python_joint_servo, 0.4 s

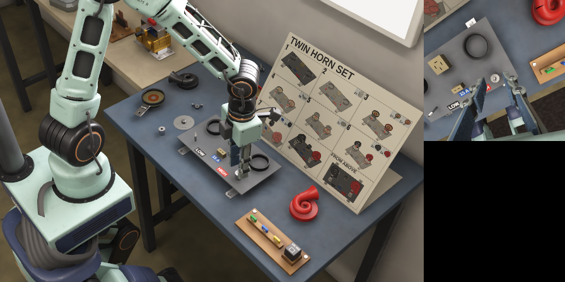R joints -11 20 -46 124 21 43 -33, 363 -188 79, 1 0 -100, -27 -96 0, 37. Torso joints 283. Base. Camera -252 -791 1056, 46 52 -72, 76 -65 1
arm.servo_j([-0.191, 0.343, -0.805, 2.167, 0.367, 0.758, -0.584])
arm.gripper.move(0.037)
torso.move(0.283)
base.move(0.000, 0.000, 0.000)

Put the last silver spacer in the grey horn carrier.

arm.servo_j([-0.502, 0.120, -0.850, 2.276, 0.131, 0.784, -0.167])
arm.gripper.move(0.044)
